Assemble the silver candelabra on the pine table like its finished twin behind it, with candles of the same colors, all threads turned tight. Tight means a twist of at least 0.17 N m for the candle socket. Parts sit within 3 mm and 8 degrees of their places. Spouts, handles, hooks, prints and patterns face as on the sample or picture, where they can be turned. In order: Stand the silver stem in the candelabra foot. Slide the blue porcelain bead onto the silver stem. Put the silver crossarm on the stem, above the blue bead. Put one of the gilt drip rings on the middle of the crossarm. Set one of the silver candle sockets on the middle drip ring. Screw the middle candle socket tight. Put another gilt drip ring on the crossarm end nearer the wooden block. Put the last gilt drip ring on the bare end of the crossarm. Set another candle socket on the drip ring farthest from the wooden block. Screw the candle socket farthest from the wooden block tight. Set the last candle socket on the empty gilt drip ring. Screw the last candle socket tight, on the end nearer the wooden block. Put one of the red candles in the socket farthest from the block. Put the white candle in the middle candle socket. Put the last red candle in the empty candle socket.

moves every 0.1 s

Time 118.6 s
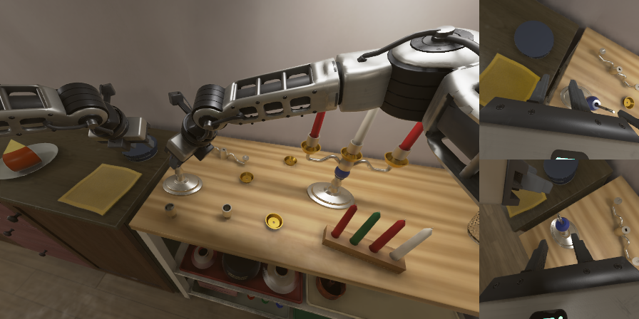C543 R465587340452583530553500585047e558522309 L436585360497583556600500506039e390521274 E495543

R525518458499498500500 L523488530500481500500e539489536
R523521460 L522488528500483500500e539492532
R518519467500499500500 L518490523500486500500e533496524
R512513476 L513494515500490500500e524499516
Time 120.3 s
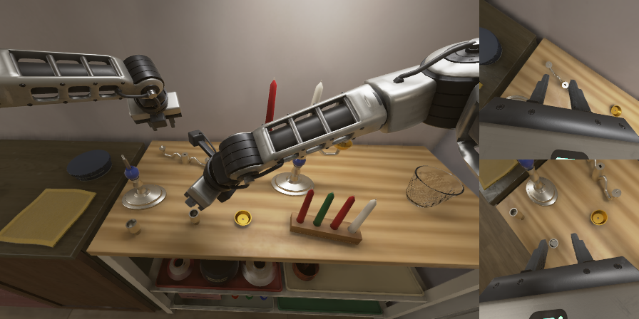C543 R476596322452583529551500586047e570524308 L446580373481583552594500533039e411518291 E495543

B500500470
R499500499 L499500500 B500500487
R498500499 L498500500
hold
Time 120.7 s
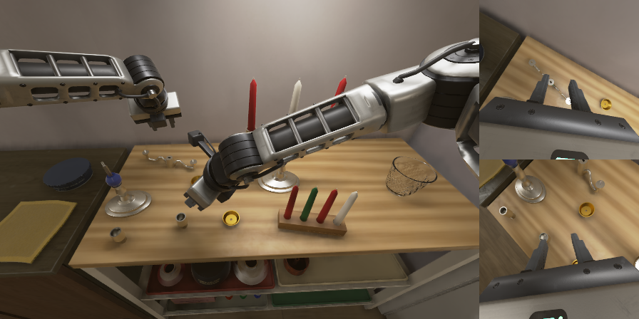C543 R476596322451583529551500586047e570524309 L446580373481583552594500533039e411518291 E495543

hold
hold
R508492503500503500500
R517483506500507500500 L500501500500499500506
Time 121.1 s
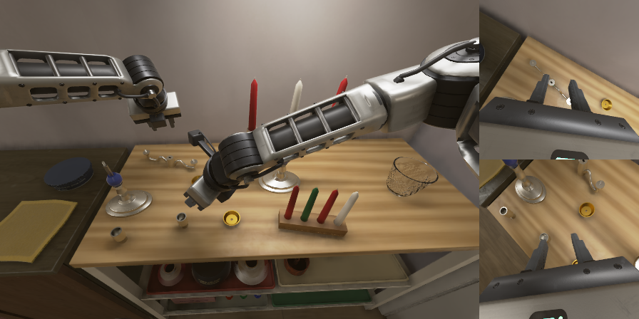C543 R477595322452583530553500585047e571523308 L446580373482583552594500533039e411518291 E495543

R527474510500511500500 L499507500500496500500
R533469513500514500500 L498515499500492500500
R535466513500515500500e526478487 L497523499500487500500
R535466513500515500500e524477485 L497528499500484500500
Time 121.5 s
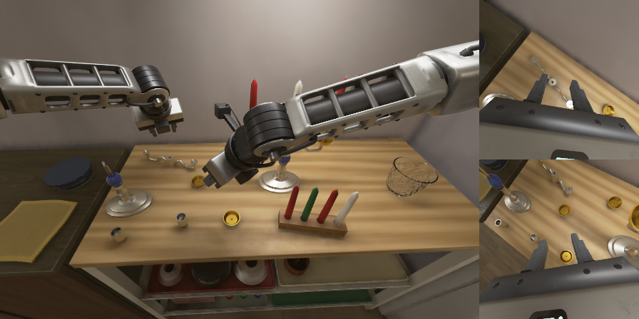C543 R491582327459582539568500573047e582516304 L445586373476583550590500544045e413521293 E495543

R535466513500515500500 L497532498500483500500
R535466513499515499500 L496531498500483501500
R535466513499515499500 L497525498500486500500
R534468513500514500500 L498518498500489500500
